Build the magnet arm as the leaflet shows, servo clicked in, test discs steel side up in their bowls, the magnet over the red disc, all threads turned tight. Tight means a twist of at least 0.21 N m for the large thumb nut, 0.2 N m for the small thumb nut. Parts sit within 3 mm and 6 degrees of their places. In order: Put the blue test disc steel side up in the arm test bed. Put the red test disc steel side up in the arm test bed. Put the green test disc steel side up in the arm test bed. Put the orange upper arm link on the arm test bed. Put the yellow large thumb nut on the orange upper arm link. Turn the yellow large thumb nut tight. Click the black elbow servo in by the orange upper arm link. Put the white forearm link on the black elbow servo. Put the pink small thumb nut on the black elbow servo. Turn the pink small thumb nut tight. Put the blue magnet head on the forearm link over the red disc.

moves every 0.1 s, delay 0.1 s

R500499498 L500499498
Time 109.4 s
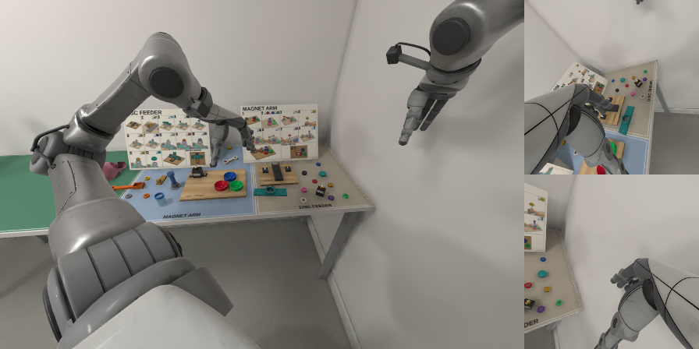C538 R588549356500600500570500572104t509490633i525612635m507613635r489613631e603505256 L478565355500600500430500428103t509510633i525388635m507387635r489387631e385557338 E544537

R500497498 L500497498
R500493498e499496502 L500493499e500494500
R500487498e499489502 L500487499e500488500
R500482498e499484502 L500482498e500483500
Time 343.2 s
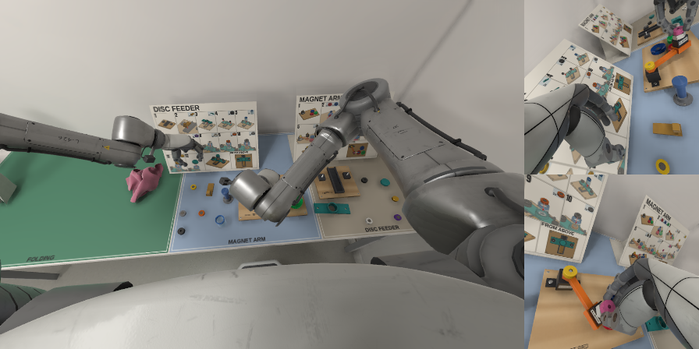C557 R499646325499600500554501584017t516533634i526566635m506566635r489546560e561570341 L427644358501600500418501442041t514478634i525421636m507420635r489457571e363534296 E495557

Rt501518494
Rt501518494
Rt501514496i499494498m500494498
Rt500505499i500498499m500498499
Rt500499500i500501500m500501500
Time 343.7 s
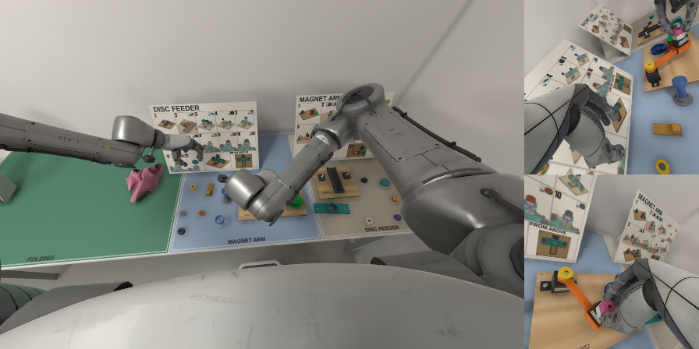C557 R499647325500600500558500581019t515532634i526567635m506567635r489546560e559573340 L427644358501600500418501442041t514478634i525421636m507420635r489457571e363534296 E495557

hold
Rt500499500i500501500m500501500
Ri500501500m500501500
Rt500498500i500503500m500503500
Rt500497500i500503500m500503500
hold
Rt500499500i500502500m500502500r500498504
R501499499500496500500t500501500r500499506
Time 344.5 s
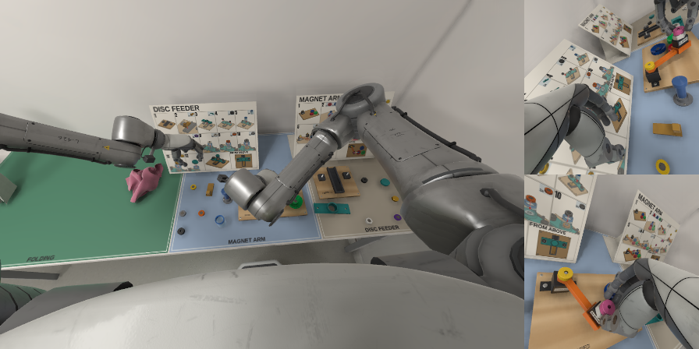C557 R499646325500600500558500582027t515528634i526571635m506571635r489546560e559573340 L427644358501600500418501442041t514478634i525421636m507420635r489457571e363534296 E495557

R501499499500478500500r500499506e506481504
R501500499500458500500r500499506
R502499499500449500500r500499505e524463504
R502499498500448500500r500499504e529461502
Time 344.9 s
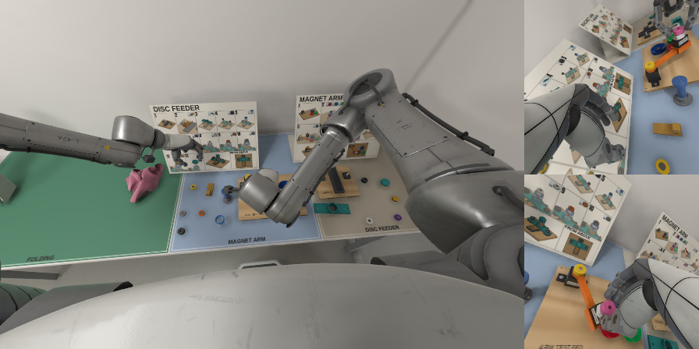C557 R499647325500600500519500598027t515529634i526572635m506572635r489544568e562566342 L427644358501600500418501442041t514478634i525421636m507420635r489457571e363534296 E495557

R501499498500447501500
R501499498499447501500e540464495
R502499499499447501500e536462492
R502498499499447501500e541474488
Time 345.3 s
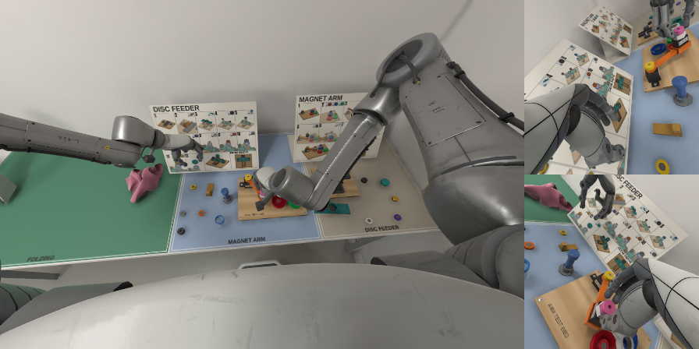C557 R498647325501600501443500582027t515529634i526572635m506572635r489544571e574550341 L427644358501600500418500442041t514478634i525421636m507420635r489457571e363534296 E495557

R502498498499447501500
R502499499499448501500
R502499500499448501500
R501499500499447500500
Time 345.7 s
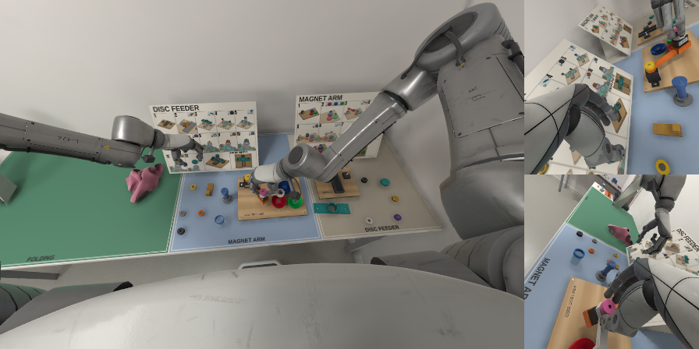C557 R498647325500600502401500517027t515529634i526572635m506572635r489544571e586539338 L427644358501600500418500442041t514478634i525421636m507420635r489457571e363534296 E495557

R501498500499447500500
R501499499499448500500e481507506
R501499499499448499500
R501499500499448499500
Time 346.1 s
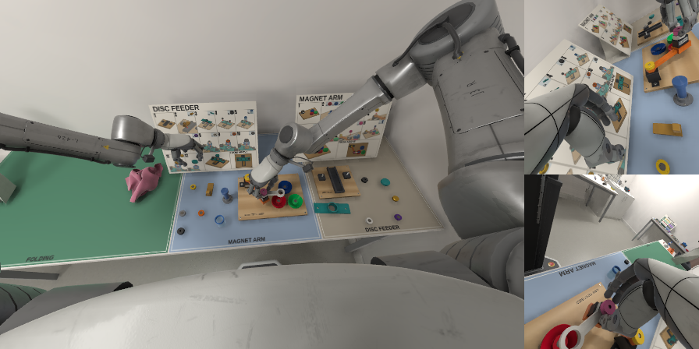C557 R499646325499600502419500441027t515529634i526572635m506572635r489544571e582537339 L427643358501600500418500442041t514478634i525421636m507420635r489457571e363534295 E495557

R500499500499448499500
R500499499499451498500
R499499499500470498500
R500499499500489499500
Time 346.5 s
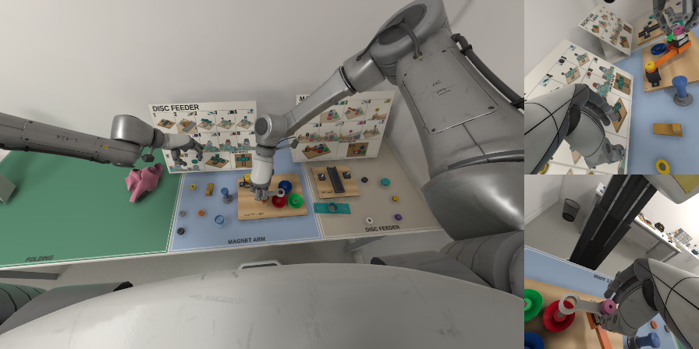C558 R499646325499600500479500402027t515529634i526572635m506572635r489544571e566538342 L427643358501600500418500442041t514478634i525421636m507420635r489457571e363533295 E495557

R502499498
hold
hold
hold
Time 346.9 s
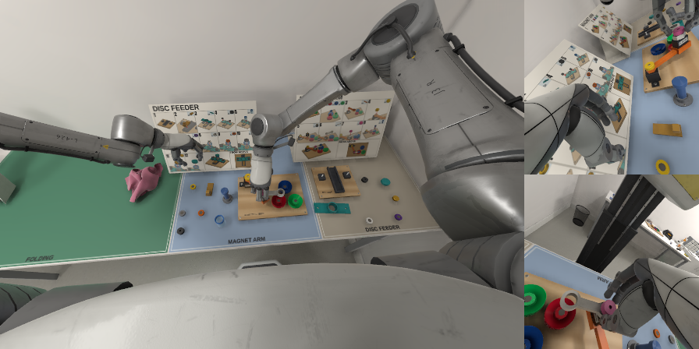C557 R499646325500600500483500401027t515529634i526572635m506572635r489544571e562538343 L427643358501600500418500442041t514478634i525421636m507420635r489457571e363533295 E495557

Rt501504500i500496500m501496500
Rt501506500i500495500m501495500
R501499499i500495500m500495500
Rt500500499i500495500m500494500
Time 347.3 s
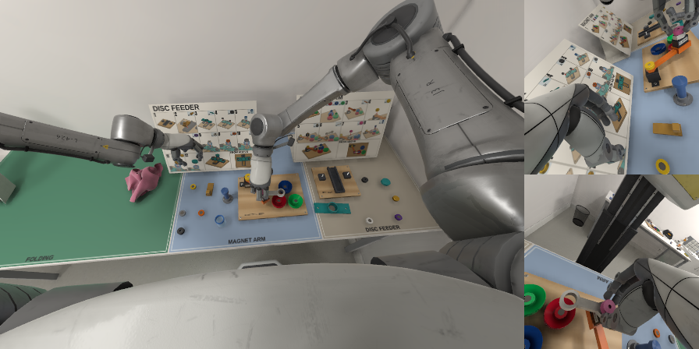C557 R499646325500600500483500401021t515531635i526568636m507569636r489544571e562538343 L427643358501600500418501442041t514478634i525421636m507420635r489457571e363533295 E495557

Rt500502499i499499499m500498499
Rt501509498i499497499m500496498r500500499
Rt502517496i499495498m499494497r500500497
Rt502520495i499492498m499492497
R501499499500512500500t502518494m499491496r500500497
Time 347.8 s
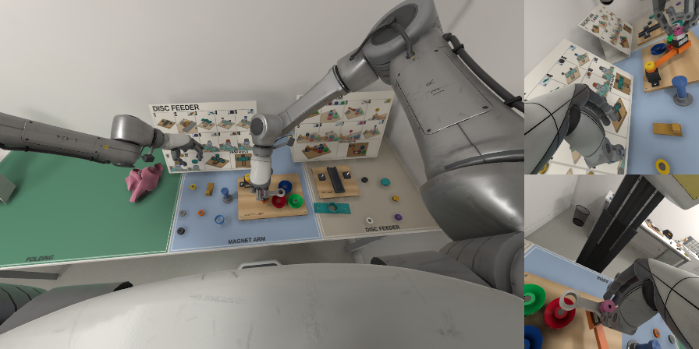C557 R499646325500600500483500401018t516533634i526567635m507568636r489544569e562538343 L427643358501600500418501442041t514478634i525421636m507420635r489457571e363533295 E495557

R501499498500533500500t501517494m500491496r500500497
R501499498500547501500t501517495i498491497r500500497
R502499498500552501500t501517495r500500497
R501499499500553501500t501518495r500501497
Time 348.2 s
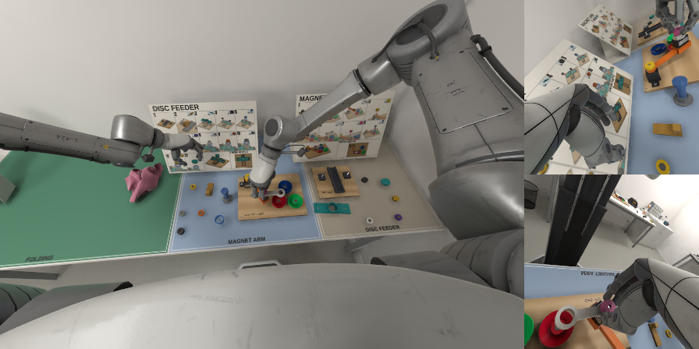C558 R499646325500600500436500423018t516533634i526566635m507567635r489544565e573538341 L427643358501600500418501442041t514478634i525421636m507420635r489457571e363533295 E495557

R501499499500552501500t501518495i499492498r500501497
R501499499501552501500t501518495r500501497
R501499499501552501500t501518495r500501498
R500499499501552501500t501518495
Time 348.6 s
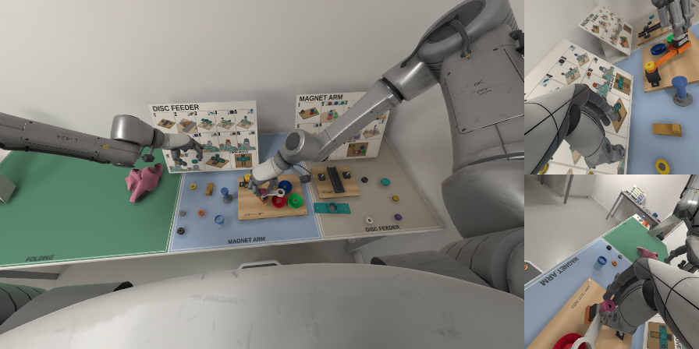C557 R498646325500600500400500493018t516533634i526566636m507567635r489545562e585536338 L427643358501600500418500442041t514478634i525421636m507420635r489457571e363533295 E495557

R500499499501552501500t501518494i498492497r500502499
R501499499501552500500t501518494e489523506
R501499499501552500500t501518494e480529508
R500500499501552500500t501517495e470533509
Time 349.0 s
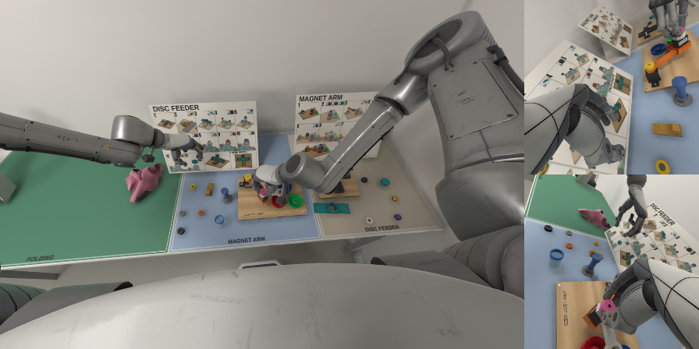C557 R499646325500600499425500566018t516534634i526567635m507567635r489547560e584542339 L427643358501600500418500442041t514478634i525421636m507420635r489457571e363534296 E495557

R501499499501553499500t501517495
R501499499501553499500t501518495e463538505
R501500499502552499500t501518495
R501499499502552499500t501518494e466539498
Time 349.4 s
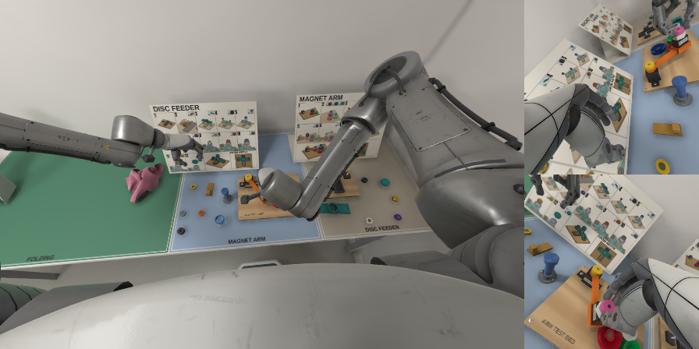C557 R499647325498600499495501600018t516533634i526566635m507567635r489547560e571558341 L427644358501600500418501442041t514478634i525421636m507420635r489457571e363534295 E495557

R501499499501552499500t501518494m500493497
R501499499500540498500t501518494e481528495
R501499499500519498500t501518494
Rt501518494
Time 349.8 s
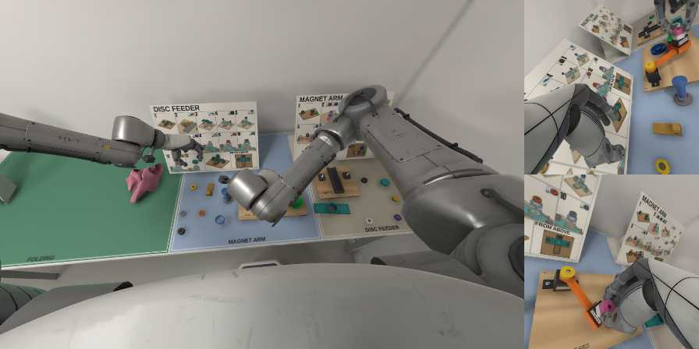C557 R499647325499600500557501582018t516533634i526566635m507567635r489547560e561574340 L427644358501600500418501442041t514478634i525421636m507420635r489457571e364534295 E495557

Rt501518495
Rt500518495
Rt500509498i499496499m499496499
Rt500500499i500500501m500500501
Rt500499500i500501500m500501500
hold
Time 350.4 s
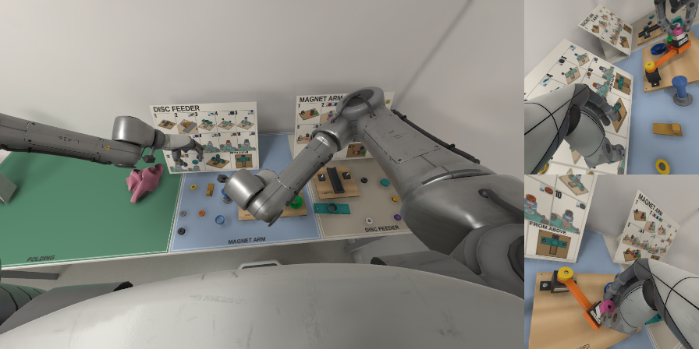C557 R499647325500600500558500582021t515531634i526567636m507568636r489547560e560574340 L427644358501600500418501442041t514478634i525421636m507420635r489457571e363535296 E495557

Ri500501499m500501499
Rt500500499i500502500m500502500
Rt500498500i500504500m500504500
Rt500497500m500503500
Ri500502500
Rt500499500m500501500r500498504
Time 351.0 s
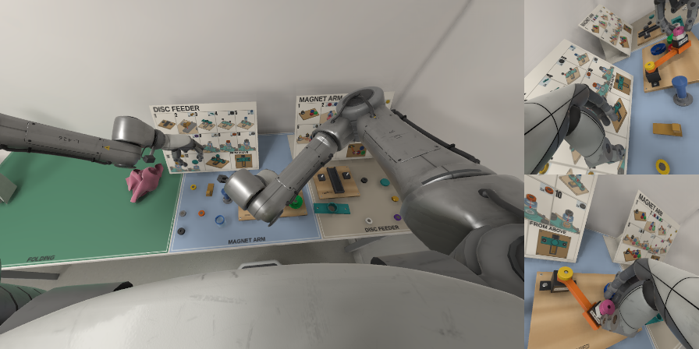C557 R499647325500600500558500582027t515528634i526571635m507572635r489547560e560574340 L427644358501600500418501442041t514478634i525421636m507420635r489457571e363535296 E495557

R501499499500488501500t500501500r500499505
R501499499500467501500i500501500r500499506e513475505
R501499499501453500500r500499506
R502499499501448500500e528461504
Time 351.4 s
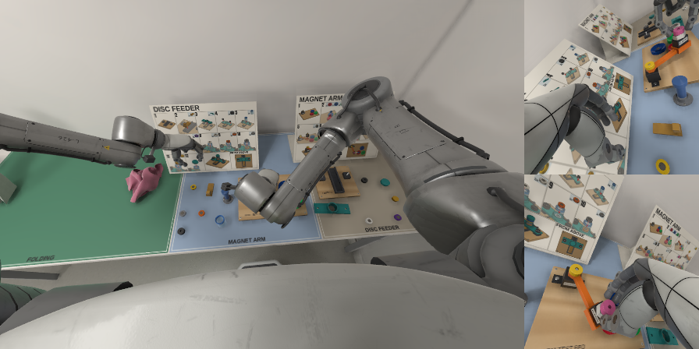C557 R499647325500600500529500596027t515529634i526572635m507572635r489546566e562569341 L427644358501600500418501442041t514478634i525421636m507420635r489457571e363534296 E495557

R502499499500447501500r500498504
R501498499499447501500e538462496
R501498499499447501500e538460494
R502498499500447501500
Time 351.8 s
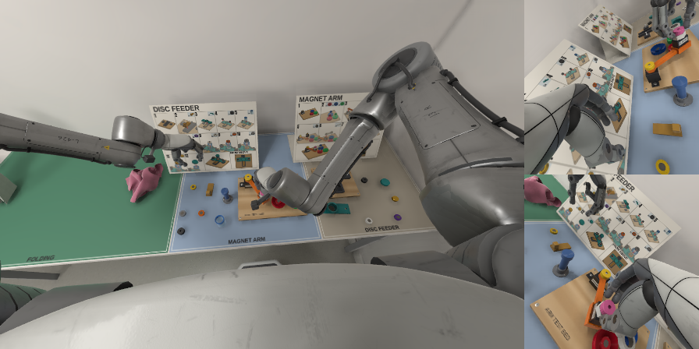C557 R498647325501600501452500588028t515529634i526572635m507572635r489543571e574554341 L427644358501600500418500442041t514478634i525421636m507420635r489457571e363534296 E495557

R502499499500448501500e529469491
R502499499499448501500
R502498499499447500500
R502498499499447500500
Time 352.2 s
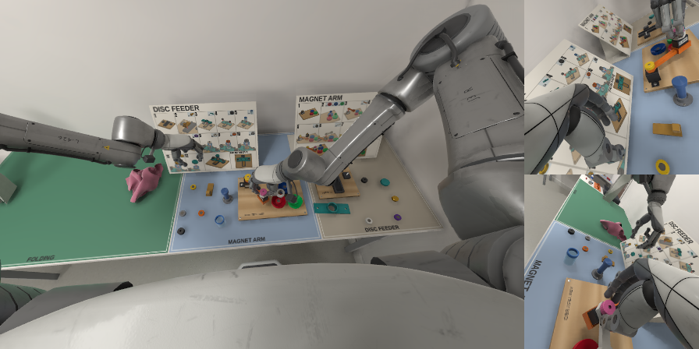C557 R498647325500600502404500527028t515529634i526572635m507572635r489543571e585540338 L427644358501600500418500442041t514478634i525421636m507420635r489457571e363534296 E495557

R501499500498447500500
R501499500499448500500
R501499500499448500500e479510507
R501499499499447499500
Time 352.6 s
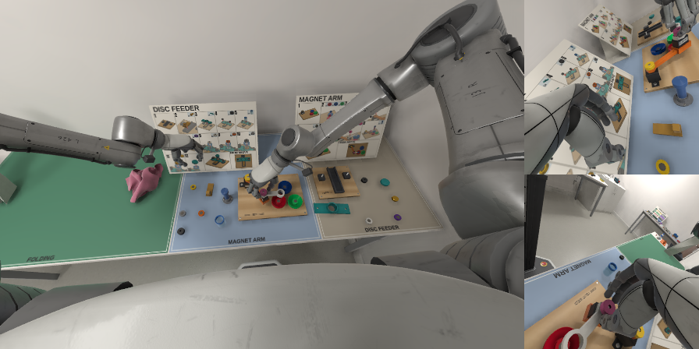C557 R499646325499600502414500450028t515529634i526572635m507572635r489543571e583537338 L427644358501600500418500442041t514478634i525421636m507420635r489457571e363534295 E495557

R501499499499447499500
R500499499500448499500
R500499499500460499500
R500499499500480498500
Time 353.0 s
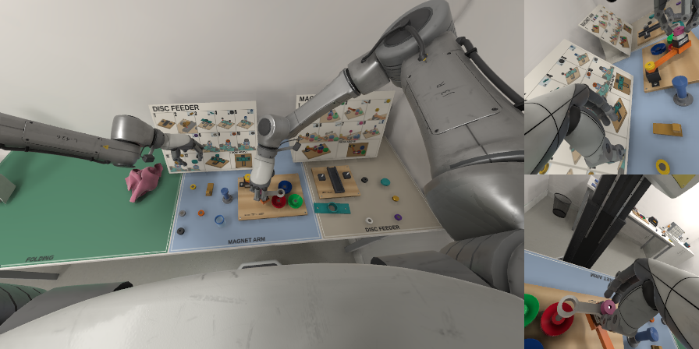C558 R499646325498600501473500404028t515529634i526572635m507572635r489543571e568539342 L427643358501600500418500442041t514478634i525421636m507420635r489457571e363534295 E495557

hold
hold
hold
hold
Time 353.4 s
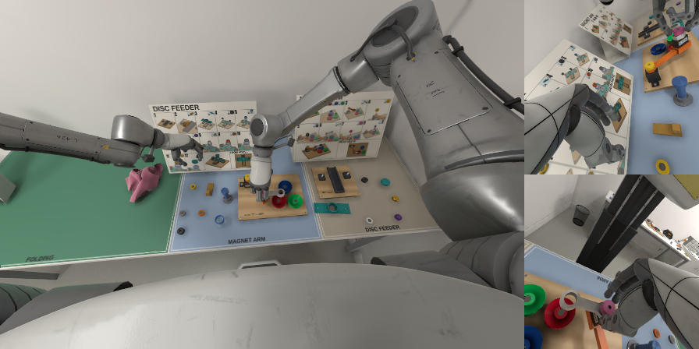C557 R499646325500600501483500401028t515529634i526572635m507572635r489543571e563539343 L427643358501600500418500442041t514478634i525421636m507420635r489457571e363534295 E495557

Rt500502500i500499500m500498500
Rt501505500i500495500m500495500
Rt501505500
Rt500501500i500495500m500495500
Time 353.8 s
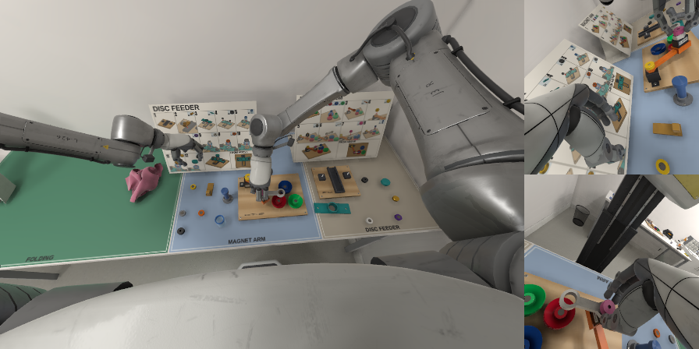C557 R499646325500600501483501401023t515531635i526570635m507569635r489543571e562539343 L427643358501600500418501442041t514478634i525421636m507420635r489457571e363534295 E495557

Ri500495500m500499500
Ri499495500
Rt501508498i499498499m499497498
Rt502515496i499497498m499494497r500500497
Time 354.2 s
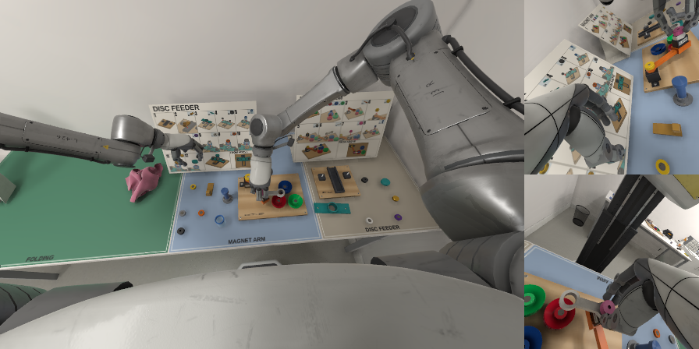C557 R499646325500600500483500401021t515530635i526566636m507568636r489543571e562539343 L427643358501600500418501442041t514478634i525421636m507420635r489457571e363534295 E495557

R501500500500504500500t502515496i499496498
R501499499500522501500t501513496m500494498r500500497
R501499499500542501500t501512497i499494498r500500497
R502499499500551501500t501512497r500500497
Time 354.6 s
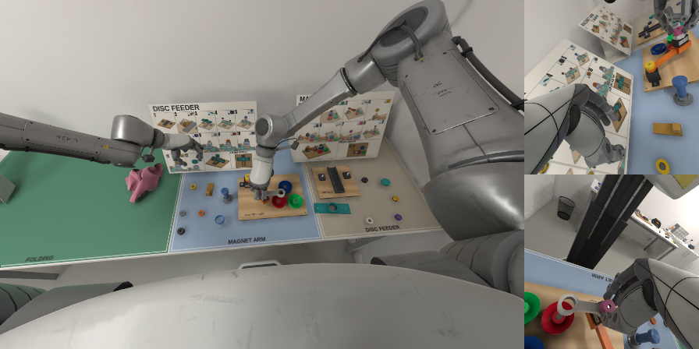C558 R499646325500600501461501408019t516533634i526567635m507567635r489543568e567539342 L427643358501600500418501442041t514478634i525421636m507420635r489457571e364534295 E495557

R502499498500552501500t501514496i499493498m500493497r500500497
R501499499500552501500t501515496m500492497r500501497
R501499499500552501500t501517495i498492498m500491497r500501497
R501499499500552501500t501517495r500501497
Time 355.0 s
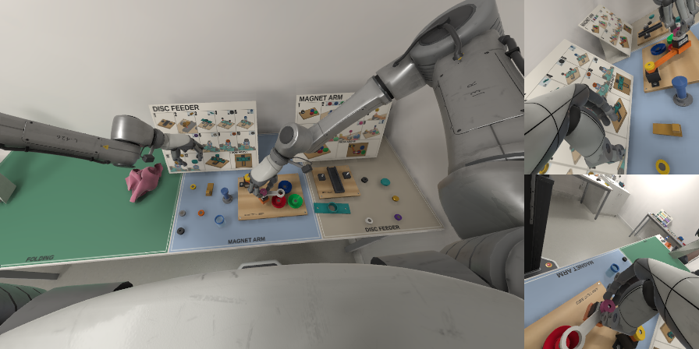C557 R499646325500600500407500463018t516533634i526567635m507567635r489544564e583538339 L427643358501600500418501442041t514478634i525421636m507420635r489457571e363534295 E495557

R501499499501552501500t501517495r500501498
R500499499501553501500t501517495
R500499499501553500500t501517495r500502499
R501499499501552500500t501517495e483526507
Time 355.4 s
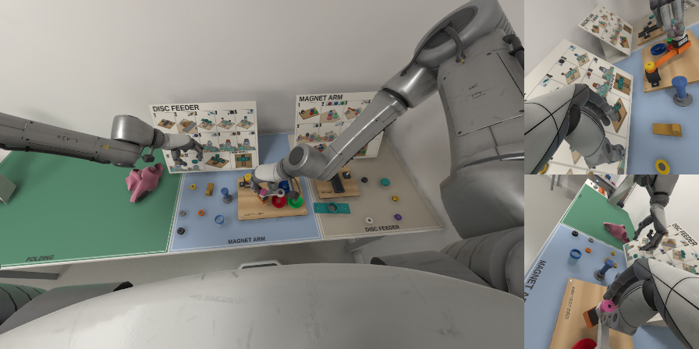C557 R498646325500600499409500542018t516533634i526567635m507567635r489545561e585538338 L427643358501600500418500442041t514478634i525421636m507420635r489457571e363534296 E495557

R501499499501552500500t501517495e475531509
R501499499501552500500t501517495i499492497e467534508
R501500499501552499500t501517495
R501499499501552499500t500517495e463538503
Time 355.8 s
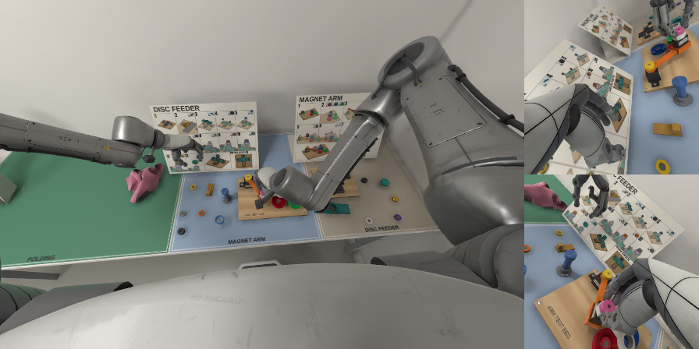C557 R499647325499600499466500594018t516533634i526567635m507567635r489547561e576551341 L427644358501600500418501442041t514478634i525421636m507420635r489457571e363534296 E495557

R501499499501552499500t501517495e464537500
R500499499501553499500t500517495e469536498
R501499499501549499500t501518495m499493497
R501499499501530498500t501518495
